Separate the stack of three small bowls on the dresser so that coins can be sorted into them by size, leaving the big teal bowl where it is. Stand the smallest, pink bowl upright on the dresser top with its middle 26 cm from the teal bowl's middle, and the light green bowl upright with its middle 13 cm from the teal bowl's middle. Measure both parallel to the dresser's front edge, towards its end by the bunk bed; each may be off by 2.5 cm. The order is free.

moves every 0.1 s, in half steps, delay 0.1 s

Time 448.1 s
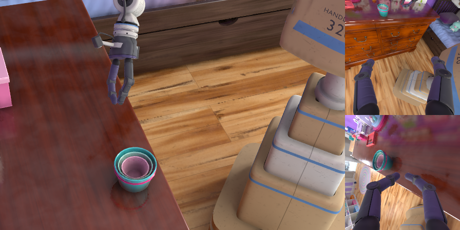C547 R497738474499569427446561558010t500486646i500513647e523693574 L652700469422561513499478597126t500575646i500426647e751687452

R547510402522474513500e517462361
R542500414522476517500e531454368
R536496427522482522500e540454380
R529492439523488526500e549458391
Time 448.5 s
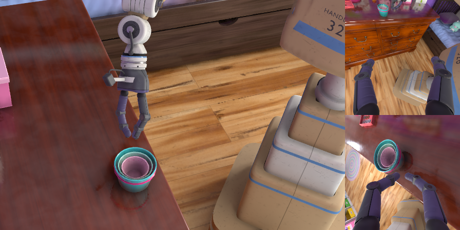C547 R506740455502579439430545556010t500486646i500513647e529684547 L653699469421561513499478597126t500575646i500426647e751686451

R522482447520490530500e561458396
R515474454518492531500e562462412
R510474462514494531500
R507470465511496531500
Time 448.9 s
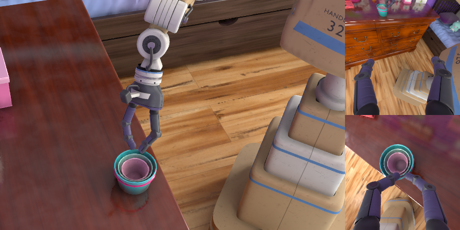C547 R509736444488586450419521555010t500486646i500513647e541675529 L653699469421561513499478597126t500575646i500426647e751686452

R507466473509498527500
R506466478506498522500
R506468483504498519500
R506476490502498515500
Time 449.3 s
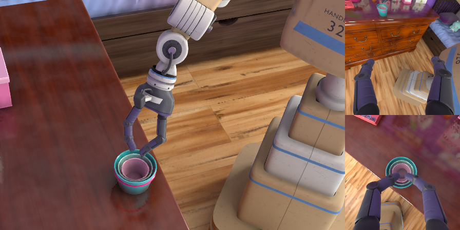C547 R509729438474585454416504554010t500486646i500513647e552672519 L653699469421560513499478597126t500575646i500426647e751686452

R503484498
R501492502499500503500
hold
hold
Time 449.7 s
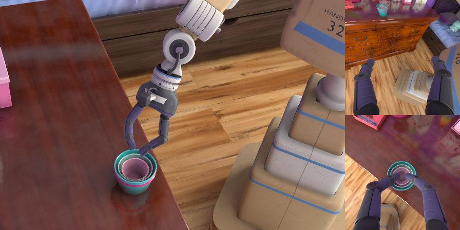C547 R509727437471584454415500553010t500486646i500513647e554671518 L653699469421560513499478597126t500575646i500426647e751686452

hold
R504498507
R504500507
R505528504
R503564501501500502500
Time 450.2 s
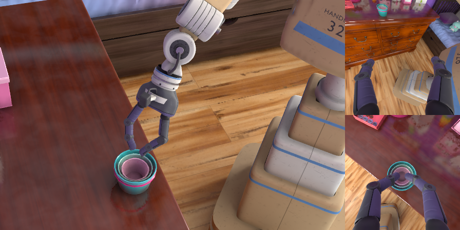C547 R509728437471584454415500553010t500486646i500513647e553672518 L653699469421560513499478597126t500575646i500426647e751686452

R503570501
R502554503
R503536505
R503524505
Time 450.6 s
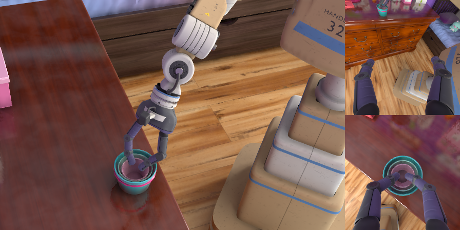C547 R509742436471584455415499553010t500486646i500513647e550679519 L653699469421560513499477597126t500575646i500426647e751686452

R503516505
R501514506
R501514506i500504501
R501512506502500499500t500497501i500507501
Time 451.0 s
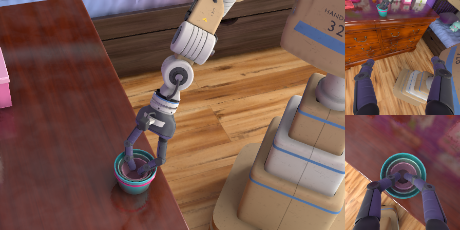C547 R509744436471584454415500553005t500489645i500510646e549680519 L653699469421560513499478597126t500575646i500426647e751686452

Rt500495502i500510502
Rt500493503i500513503
Rt500495502i500510503
Rt500499502i500510505
Rt500516502i500507506
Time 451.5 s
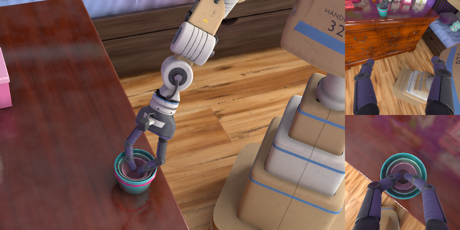C547 R509744436471584454415500553005t500489645i500511646e550680519 L653699469421560513499478597126t500575646i500426647e751686451

Rt500537495i500502508
Rt500546485i500498507
Rt500534484i500494503
Rt500524484i500490500
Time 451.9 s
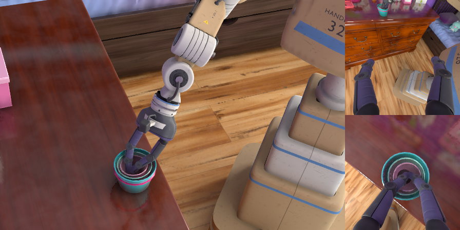C547 R509746436471584455415499553000t500517646i500526657e550681519 L653700469421560513499477597126t500575646i500426647e751686451

Rt500515490i500487500
Rt500514489
Rt500514489i500485499
Rt500511491i500481499
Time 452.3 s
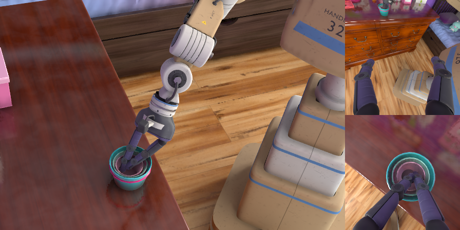C547 R509746436471584455415500553000t500519645i500531658e550681519 L653699469421560513499478597126t500575646i500426647e751686452

Rt500487504
Rt500483505
Rt500481505
Rt500478505i500491499
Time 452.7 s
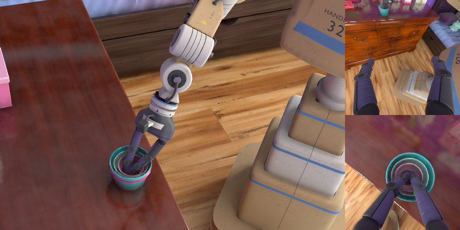C547 R509746436471584455415500553000t500505649i500518657e550681519 L653699469421560513499478597126t500575646i500426647e751686452

Rt500473506
Rt500467505
Rt500462503i500502500
Rt500461499
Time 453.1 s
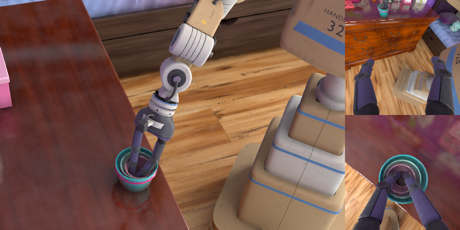C547 R509745436471584455415500553007t500481655i500504655e550681519 L653699469421560513499478597126t500575646i500426647e751686452

hold
Rt500466496
Rt500466495
R505506501
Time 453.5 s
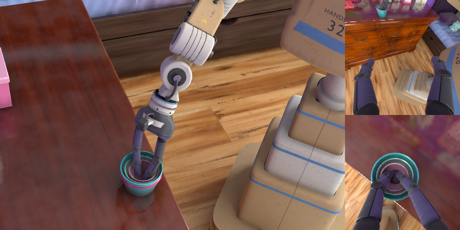C547 R509745437471584455416499554009t500466656i500491650e550680519 L653699469421560513499478597126t500575646i500426647e751686451

hold
hold
R505504501
R505500501
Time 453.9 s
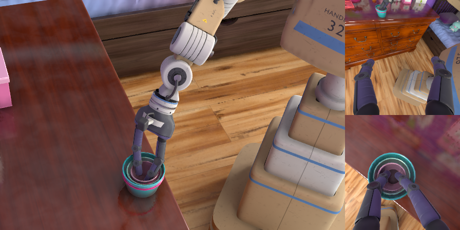C547 R509745437471584455416499554010t500462655i500489649e550680519 L653699469421560513499478597126t500575646i500426647e751686451

R505496501
R505492501
R504494502
R504498502
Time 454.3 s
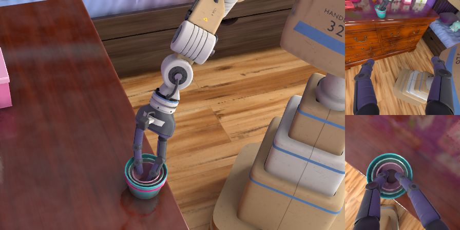C547 R509743436471584455416499554017t500456655i500490649e550679519 L653699469421560513499478597126t500575646i500426647e751686452

hold
Rt500468491
Rt500468490
Rt500475492i500521506
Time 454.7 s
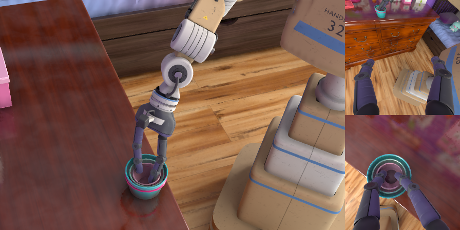C547 R509743436471584455416499554019t500450653i500486647e550679519 L653699469421560513499478597126t500575646i500426647e751686451

Rt500488494i500521503
Rt500511499i500521503
Rt500520499i500521502
Rt500530497i500521500
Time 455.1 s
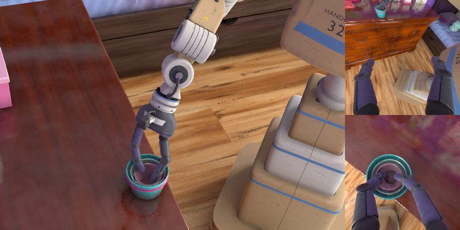C547 R510743436471584454415499553018t500460651i500494644e550679519 L653699469421560513499478597126t500575646i500426647e751686452

Rt500530494i500521499
Rt500523492i500520497
Rt500510492i500512494
Rt500495495i500506494
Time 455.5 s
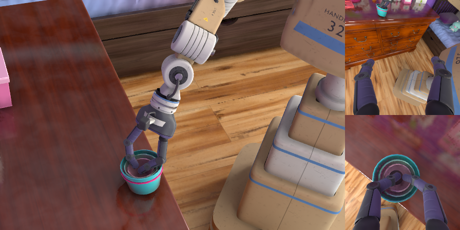C547 R509743436471584455415500553002t500492642i500510638e550679519 L653699469421560513499478597126t500575646i500426647e751686452

Rt500485498
Rt500477503i500505498
Rt500468505i500506499
hold
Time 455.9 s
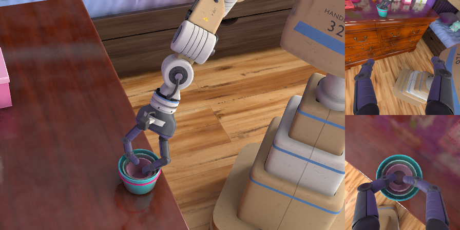C547 R509743436471584454415500553020t500470643i500507631e550679519 L653699469421560513499478597126t500575646i500426647e751686452

Rt500505503
R504500502t500512502i500509504
R504494502i500506503
R502482503t500503501
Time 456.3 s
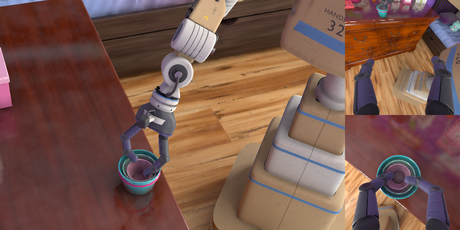C547 R509742436471584455415499553022t500476646i500514633e551679519 L653700469421560513499477597126t500575646i500426647e751686452

R501474506i500502499
R504478507
R503490505
hold
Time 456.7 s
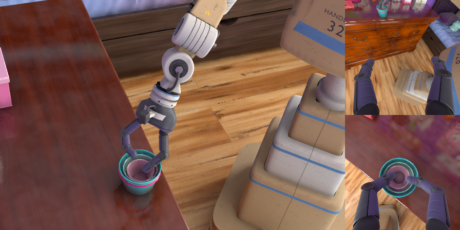C547 R509738436471584455415500553024t500475647i500516632e551677519 L653699469421560513499478597126t500575646i500426647e751686452

R503498505
hold
hold
hold
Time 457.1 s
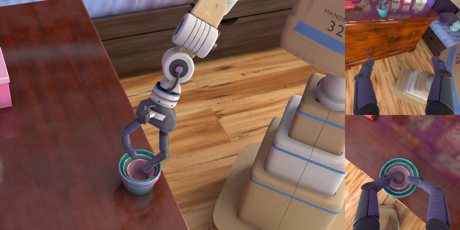C547 R509738436471584455415500553025t500475647i500516632e551677519 L653699469421560513499478597126t500575646i500426647e751686452

hold
hold
R502500508
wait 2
R503496505
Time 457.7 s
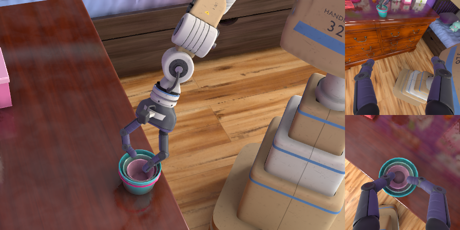C547 R509739436471584455415500553025t500475647i500516632e550677519 L653699469421560513499478597126t500575646i500426647e751686452

hold
R496492512502504503500
R478482529505510513500
R471478538508510516500
R483486526505506509500
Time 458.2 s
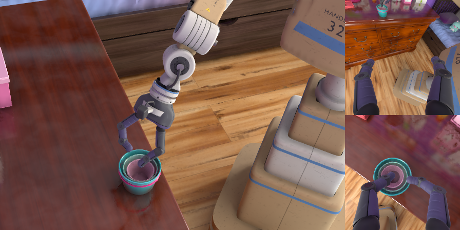C547 R505736441463583459419492557025t500475647i500516632e549674521 L653699469421560513499478597126t500575646i500426647e751686452

hold
hold
hold
Rt500498500i500501501
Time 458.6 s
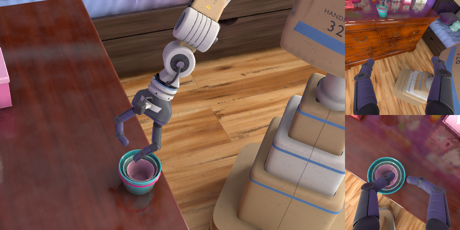C547 R504736441462583460419491558025t500475647i500516632e549674521 L653699469421560513499478597126t500575646i500426647e751686452

Rt500489503i500511509
Rt500476504i500531517
Rt500462501i500548514
Rt500465497i500545505
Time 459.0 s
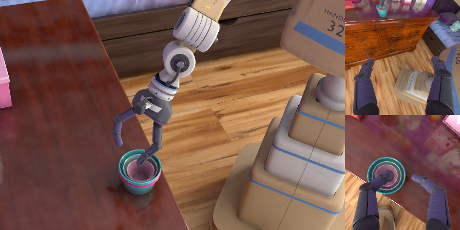C547 R504736441462583460419491558078t500450651i500545648e549674521 L653699469421560513499478597126t500575646i500426647e751686452

Ri500529498
Rt500488497
hold
hold
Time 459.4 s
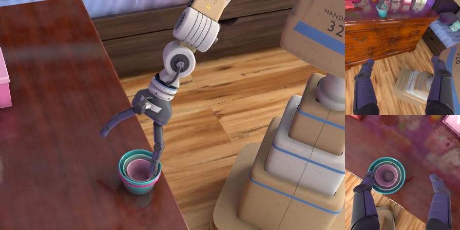C547 R504736441462583460419491558126t500426647i500573647e549674521 L653699469421560513499478597126t500575646i500426647e751686452

hold
Rt500504499i500488500
Rt500509502i500476503
Rt500527507i500458503
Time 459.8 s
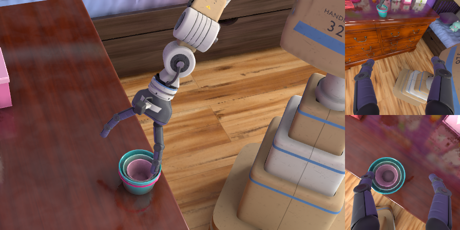C547 R504736441462583460419491558116t500429647i500562648e549674521 L653699469421560513499478597126t500575646i500426647e751686452

Rt500530506i500459499
Ri500471497
Rt500513500
Rt500510499
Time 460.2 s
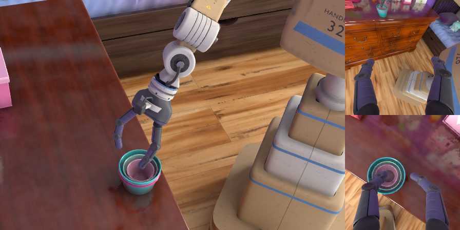C547 R504736441462583460419491558047t500459653i500523647e549674521 L653699469421560513499478597126t500575646i500426647e751686452

Rt500511497
Rt500512496
Rt500512495
Rt500508496
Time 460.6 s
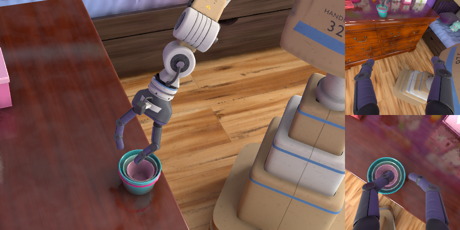C547 R504736441462583460419491558031t500474648i500522647e549674521 L653699469421560513499478597126t500575646i500426647e751686452

hold
hold
R500506504501494502500
R500518504501488502500
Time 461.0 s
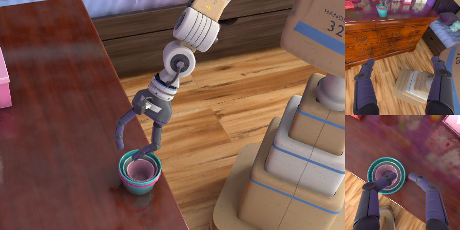C547 R504736441462583460418490557027t500479646i500521647e549675521 L653699469421560513499478597126t500575646i500426647e751686452

R500524504
R502524503500496500500
R503518505
R503512505
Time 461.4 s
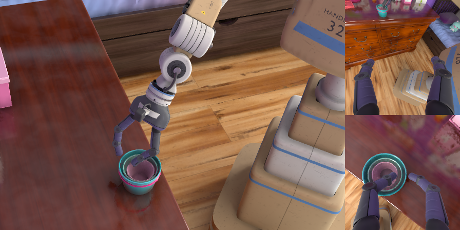C547 R504742441463583459416489553027t500479646i500521647e547677522 L653699469421560513499478597126t500575646i500426647e751686452

hold
R502500503
hold
hold
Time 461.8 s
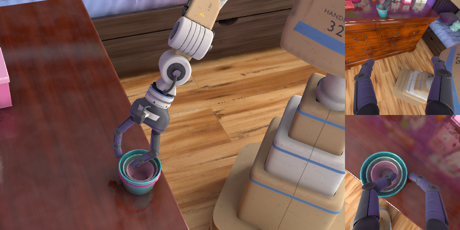C547 R504743441463583459416489553027t500478646i500521647e547678522 L653699469421560513499478597126t500575646i500426647e751686452

R501498506t500505500i500495500
R500498507
Rt500499500i500495500
Rt500497500i500495500
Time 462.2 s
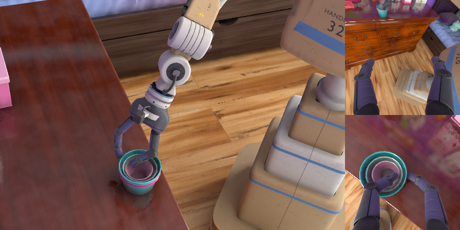C547 R503743442463583459416490553019t500481646i500517647e546678522 L653699469421560513499478597126t500575646i500426647e751686452

Ri500495500
Ri500495500
Ri500495500
Ri500495500
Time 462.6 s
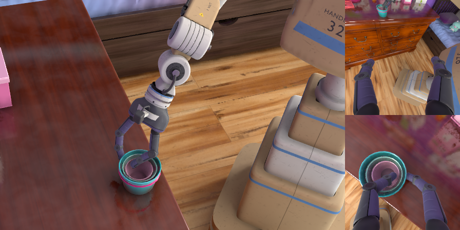C547 R503743442463583459416489553016t500479646i500512647e546678522 L653699469421560513499478597126t500575646i500426647e751686452

Ri500495500
Ri500495500
Rt500503499i500496498
Rt500510497i500487493
Rt500517494i500478487
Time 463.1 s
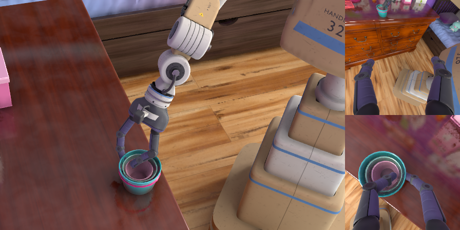C547 R503743442463583459416489553011t500480646i500507647e546678522 L653699469421560513499478597126t500575646i500426647e751686452

Rt500520491i500473483
Ri500475485
Rt500518492i500474484
R500496504498500497500
